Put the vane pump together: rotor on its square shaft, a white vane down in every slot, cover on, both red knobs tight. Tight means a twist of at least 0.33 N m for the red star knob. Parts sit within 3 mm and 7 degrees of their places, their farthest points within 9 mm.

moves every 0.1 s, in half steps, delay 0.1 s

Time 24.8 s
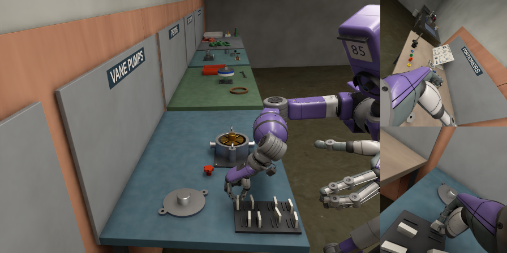C525 R531659445500600500403500522004t515537624i524555626m506556625r490541560e579610512 L556577357408522532526471592096t515512623i521394624m504394625r487393622e655597322

R508450588
R510460601498496502500t501507498r500501498
R509468607
R509470607500498502500
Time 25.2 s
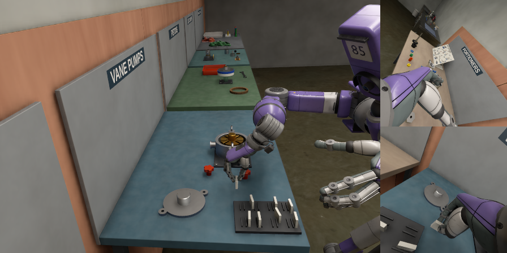C525 R533651465499600499402499520004t515537624i524555626m506556625r490542557e586605531 L556577357408522533526471592096t515512623i521394624m504394625r487393622e655597322

R509470609500498502500
R511472609500496502500
R511472607498496502500
R509472607
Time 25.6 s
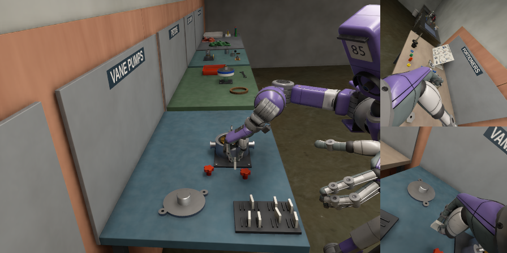C525 R535645487497600498402497518004t515537624i524555626m506556625r490542557e599604549 L556577357408522533526471592096t515512623i521394624m504394625r487393622e655597322

R509472607500498502500
R509470609500496502500
R509472607
R509474609498498502500
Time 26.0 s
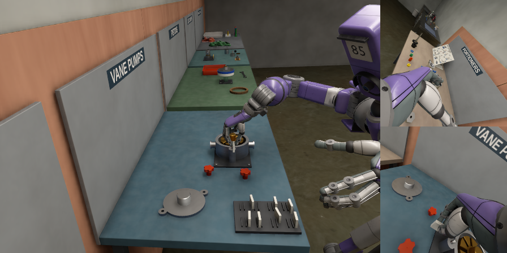C525 R537639509496600497401496516004t515537624i524555626m506556625r490542557e615603562 L556577357408522533526471592096t515512623i521394624m504394625r487393622e655597322

R509484605498498502500
R510496601500498502500
R507518582500498502500
R504536559500498502500
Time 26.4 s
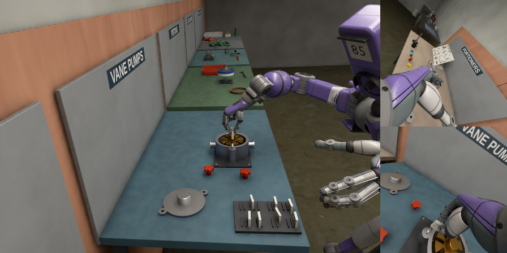C525 R539638529494600496401495514004t515537624i524555626m506556625r490542557e629604568 L556577357408522532526471592096t515512623i521394624m504394625r487393622e655597322

R503538531
R502526512
R500512500
hold
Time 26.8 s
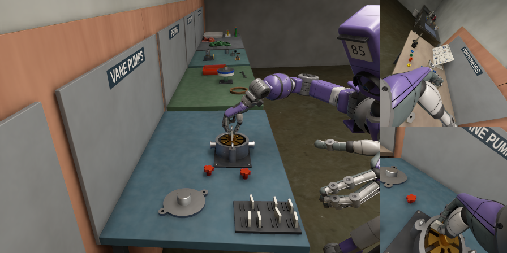C525 R539643533494600496401495514004t515537624i524555626m506556625r490542557e632606569 L556577357408522532526471592096t515512623i521394624m504394625r487393622e655597322

hold
hold
R500508500
R498516500500502498500
R498522500501504496500
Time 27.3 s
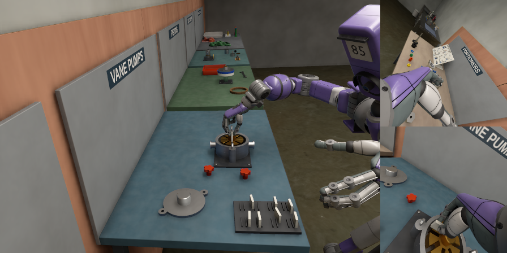C525 R539645533494600496401495514004t515537624i524555626m506556625r490542557e632606569 L556577357408522532526471592096t515512623i521394624m504394625r487393622e655597322

R498524498503504496500
R500520500502504498500
R500516500
R500512500504500499500
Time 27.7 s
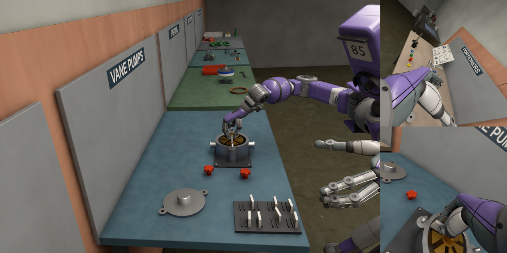C525 R539649533496600497401496517004t515537624i524555626m506556625r490542557e630607569 L556577357408522532526471592096t515512623i521394624m504394625r487393622e655597322

R500514500506500499500
R500514498506500499500
R501514496506500499500
hold
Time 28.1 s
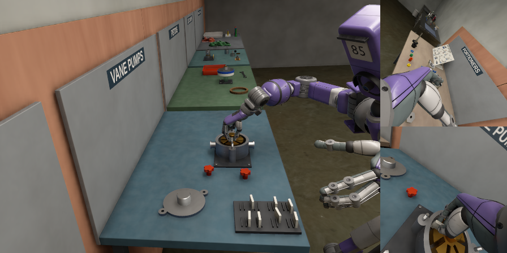C525 R539652533497600502401496517004t515537624i524555626m506556625r490542557e629608569 L556577357408522532526471592096t515512623i521394624m504394625r487393622e655597322

hold
hold
R500502500t500503499i499498499m500498499
R500506500t500501500i500499500m500499500
R500510500t500499500i500501500m500501500
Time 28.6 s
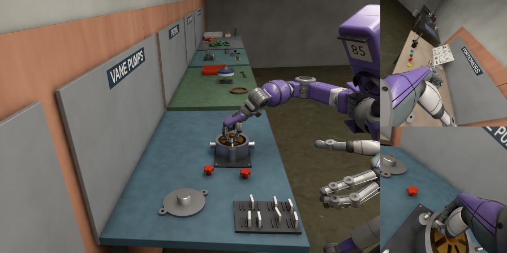C525 R539653533497600503401496516005t514536624i524556626m506556625r490542557e629608568 L556577357408522532526471592096t515512623i521394624m504394625r487393622e655597322

Rt500499500i500502500m500502500
R500488498t500498500i500503500m500503500
R500466490t500497500i500503500m500503500e494482499
R502442466500498500500i500504500m500503500r500499502
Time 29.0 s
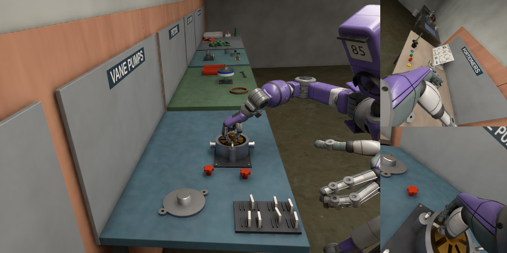C525 R539650532497600502401496516010t514534624i524559626m506559625r490542557e628607568 L556577357408522532526471592096t515512623i521394624m504394625r487393622e654598322

R503436442500496500500r500499505
R504452415498494498500t501500500r500498506
R505478393498494498500t501500500r500499506
R507500384498494498500
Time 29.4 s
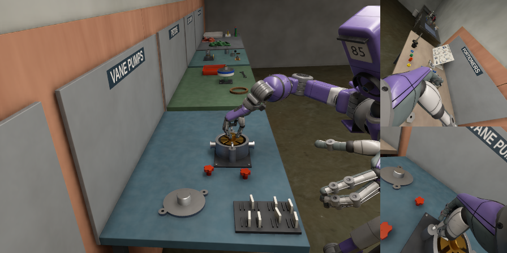C525 R540641516497600502401497513014t515533624i524561626m506561625r490540563e620604565 L556577357408522532526471592096t515512623i521394624m504394625r487393622e654598322

R507508384500494498500r500500503
R507512382498494498500e427496450
R507512380498494500500e426492441
R507512382498494500500
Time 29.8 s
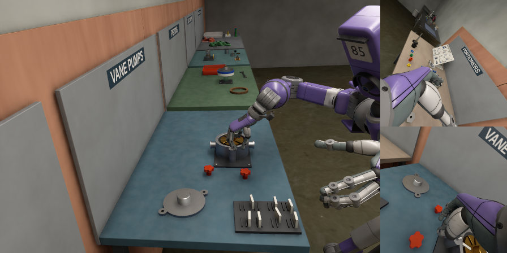C525 R541643492498600501400498509014t515533624i524561626m506561625r490540566e605603555 L556577357408522532525471592096t515512623i521394624m504394625r487393622e655597322

R507514384500492498500
R507516384500492498500
R507518384498494498500
R507526384498494500500
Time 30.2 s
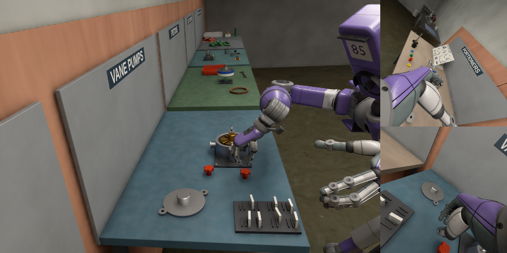C525 R543646467499600501400499504014t515533624i524561626m506561625r490540566e591604539 L556577357408522532525471592096t515512623i521394624m504394625r487393622e655597322

R505534393498494500500
R505546406498494500500
R506548428498496500500
R503544456
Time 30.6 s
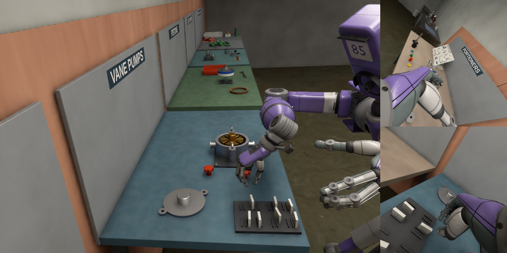C525 R544654448500600500400500501014t515533624i524561626m506561625r490540566e583608523 L556577357408522532525471592096t515512623i521394624m504394625r487393622e655597322

R502530478500498500500
R501516494
R500506500
hold
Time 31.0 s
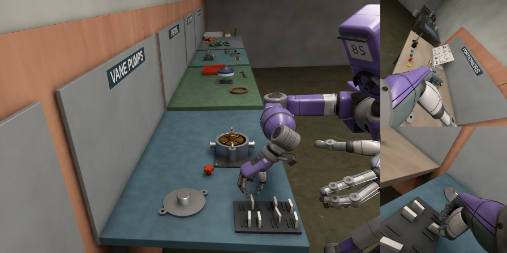C525 R544659445500600500400500500014t515533624i524561626m506561625r490540566e582611521 L556577357408522532526471592096t515512623i521394624m504394625r487393622e655597322

hold
hold
R500506500
R500516502
R500524502
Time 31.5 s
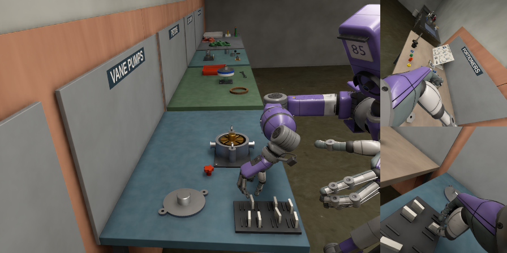C525 R544660445500600500400500500014t515533624i524561626m506561625r490540566e582611521 L556577357408522532526471592096t515512623i521394624m504394625r487393622e655597322

R500524500t500503500i500496500m500497500
R500518500t500505500i500494500m500495500
R500510500i500494500m500495500
Rt500505500i500494500m500495500
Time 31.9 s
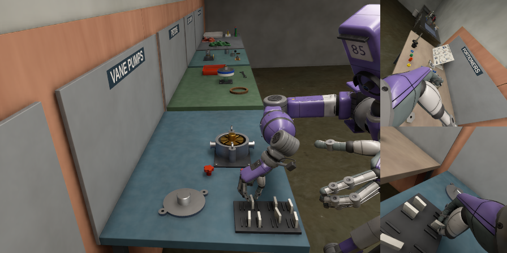C525 R544664446500600500400500500006t515536625i524557626m506557626r490540566e582613521 L556577357408522532526471592096t515512623i521394624m504394625r487393622e655597322

R500502500t500499500i500499500
Rt500505499i499497499m500498499r500500499
Rt501509497i499496498m500498498r500500497
hold
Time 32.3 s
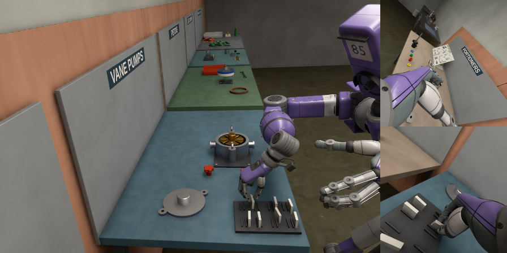C525 R544664446500600500400500500004t515536625i524555626m506556625r490540565e582613521 L556577357408522532526471592096t515512623i521394624m504394625r487393622e655597322

Rt501509497i499495498m500496498r500500497
R500498500r500500497
R499486506
R497472516500504500500r500500497
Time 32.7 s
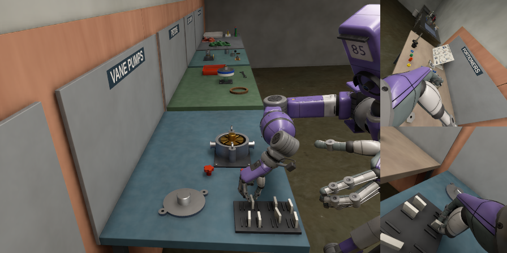C525 R544663446500600500400500500003t515537624i524555626m507556625r490540561e582613521 L556577357408522532526471592096t515512623i521394624m504394625r487393622e655597322

R493456541500510500500
R491448567500518502500
R489450593500526502500r500501498
R487460603500532502500
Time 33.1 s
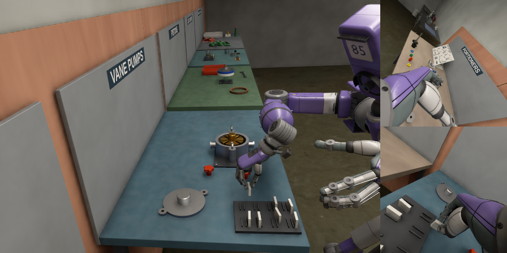C525 R542654458499600500401499511003t515537624i524555626m507556625r490540559e585608530 L556577357408522532526471592096t515512623i521394624m504394625r487393622e655597322

R486466611500534502500
R486470611500534502500r500501499
R486472613500534502500
R484470609499534504500
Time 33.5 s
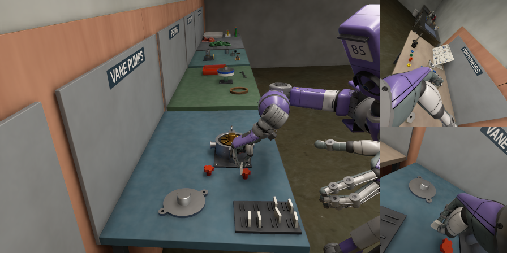C525 R539647481497600499406498535003t515537624i524555626m507556625r490542557e594605543 L556577357408522532526471592096t515512623i521394624m504394625r487393622e655597322

R486470609499534504500
R486472611500534502500
R486472611500534502500
R486470611500534502500
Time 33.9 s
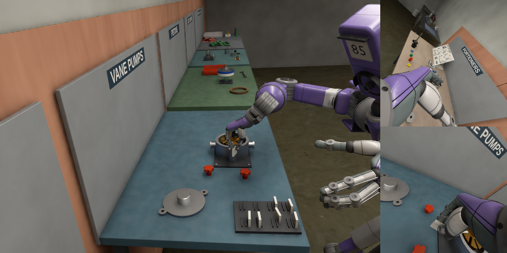C525 R536641504495600499418496557003t515537624i524555626m507556625r490542557e603603553 L556577357408522532526471592096t515512623i521394624m504394625r487393622e655597322

R486472611502534502500
R486476609502532502500
R485488603500530502500
R487502595499530504500
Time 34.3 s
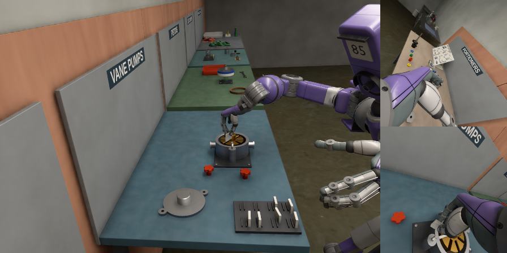C525 R533636527493600500433495574003t515537624i524555626m507556625r490542557e610602558 L556577357408522532526471592096t515512623i521394624m504394625r487393622e655597322

R491522569500524502500
R496534540502516502500
R497534520
R499524506500504500500
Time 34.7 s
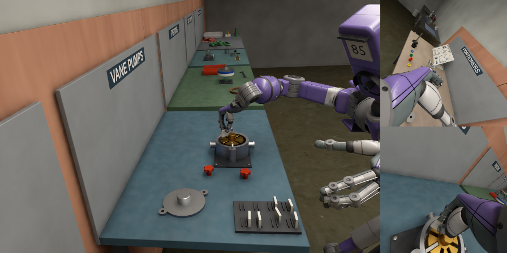C525 R532642537492600501443494582003t515537624i524555626m507556625r490542557e612604560 L556577357408522532526471592096t515512623i521394624m504394625r487393622e655597322

R500514502500502500500
R500506500
hold
hold
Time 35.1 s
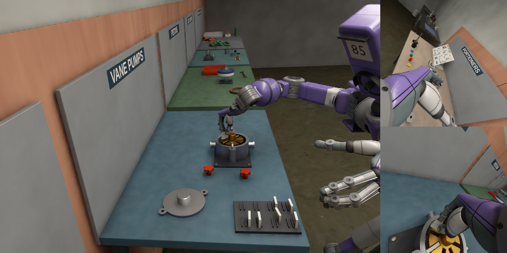C525 R532644537492600501444494582003t515537624i524555626m507556625r490542557e612605560 L556577357408522532526471592096t515512623i521394624m504394625r487393622e655597322

hold
R500508500498498498500
R500514500498496498500
R502520500498496498500
R502522500498496498500
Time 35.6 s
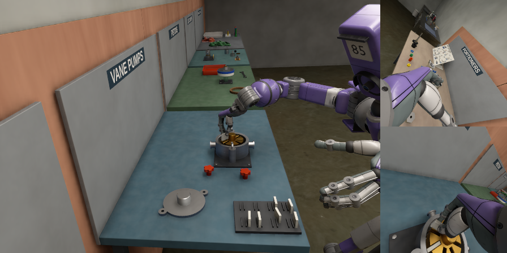C525 R532646537493600500442496581003t515537624i524555626m507556625r490542557e612606560 L556577357408522532526471592096t515512623i521394624m504394625r487393622e655597322

R500520500498498498500
R500516502
R498512500501500496500
R500512500503500494500
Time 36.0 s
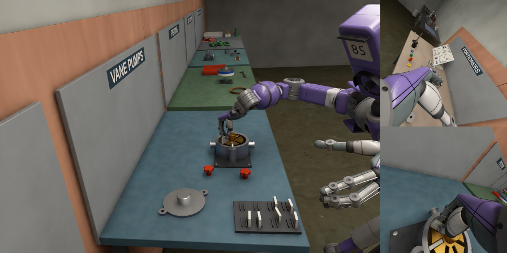C525 R532650538495600500441497581003t515537624i524555626m507556625r490542557e612607560 L556577357408522532526471592096t515512623i521394624m504394625r487393622e655597322

R498512498505500495500
R498514498505500497500
hold
R500504500500500498500
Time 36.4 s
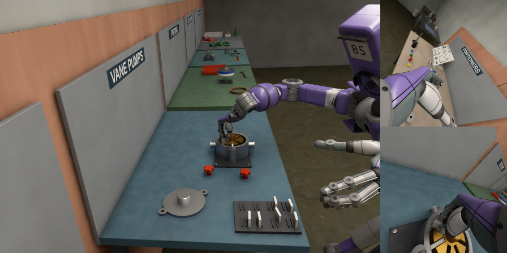C525 R532652537498600502441497581003t515537624i524555626m507556625r490542557e611608559 L556577357408522532526471592096t515512623i521394624m504394625r487393622e655597322

hold
hold
R500502500t501506498i499496499m500497499
R500506500t500502500i500499500m500499500
R500510500t500499500i500501500m500501500
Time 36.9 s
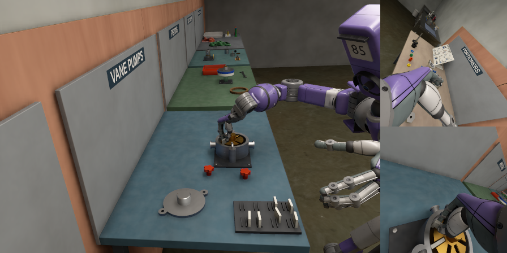C525 R532652537499600502441497581004t515537624i524555626m507556625r490542557e611608559 L556577357408522532526471592096t515512623i521394624m504394625r487393622e655597322

Rt500499500i500501500m500501500
R500488498t500498500i500502500m500502500
R503468492500498500500t500498500i500503500m500503500e498480500
R508444473500490500500t500497500i500504500m500504500
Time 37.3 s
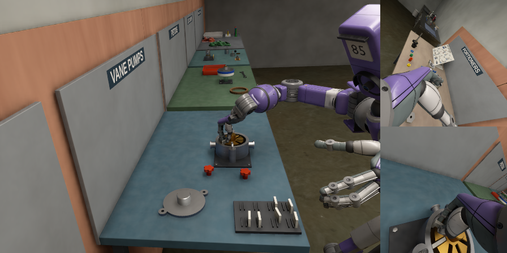C525 R532652537498600502441497581008t515534625i524557626m507558626r490542557e610606559 L556577357408522532526471592096t515512623i521394624m504394625r487393622e655597322

R516436452500484500500t500498500i500504500r500499504
R524448425500480500500r500499505
R531472408500476498500r500498506
R533494396500474498500r500499505
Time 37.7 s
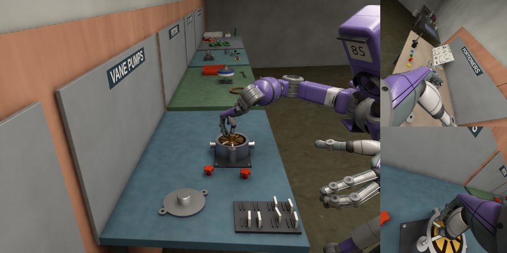C525 R536641526498600502432497573014t515532625i524561626m507561626r490541561e609602558 L556577357408522532526471592096t515512623i521394624m504394625r487393622e654598322

R534504394498474498500
R534510392498474498500r500500502
R536510392498474498500
R536510392498476500500r500500501
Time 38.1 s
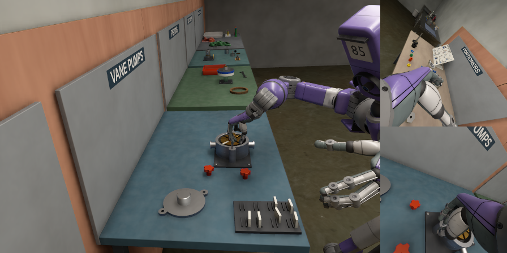C525 R543642504499600502419498559014t515532625i524562626m507562626r490540565e602603552 L556577357408522532526471592096t515512623i521394624m504394625r487393622e654598322

R536510392498476500500e457484452
R534510392498474498500e458470449
R533508396500474498500e458476447
R535510394498474498500e459472441
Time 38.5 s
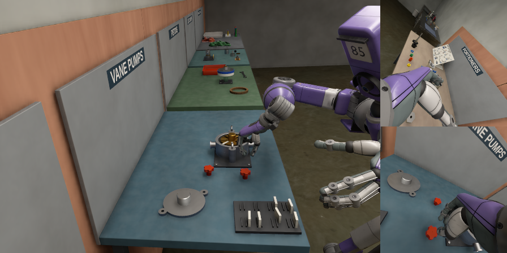C525 R550644482499600501410499544014t515532625i524562626m507562626r490540566e593599542 L556577357408522532526471592096t515512623i521394624m504394625r487393622e655597322

R535514394498474498500e459480430
R533516396498474500500e461490429
R533522398498474500500
R532530402498476498500
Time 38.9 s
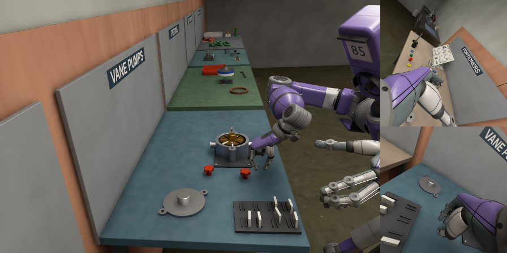C525 R557647460499600501404499527014t515532625i524562626m507562626r490540566e585597527 L556577357408522532525471592096t515512623i521394624m504394625r487393622e654598322

R529536409498478498500
R521542433500482500500
R516542454500486500500
R508534475
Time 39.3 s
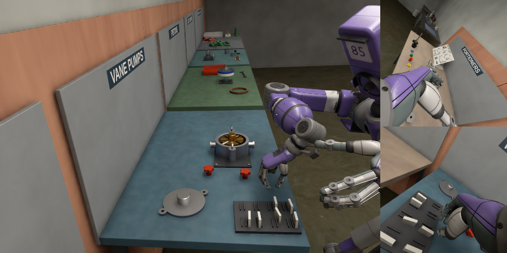C525 R562655444500600501401500512014t515532625i524562626m507562626r490540566e580601515 L556577357408522532525471592096t515512623i521394624m504394625r487393622e654598322

R504522490498498500500
R500512498
R500504500
hold
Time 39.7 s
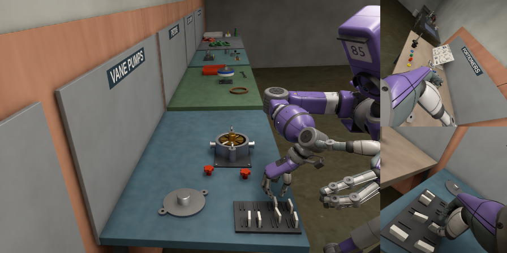C525 R563659441500600500401500511014t515532625i524562626m507562626r490540566e579603514 L556577357408522532526471592096t515512623i521394624m504394625r487393622e654598322

R500500500
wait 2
R500508502
R500518502
R500524500
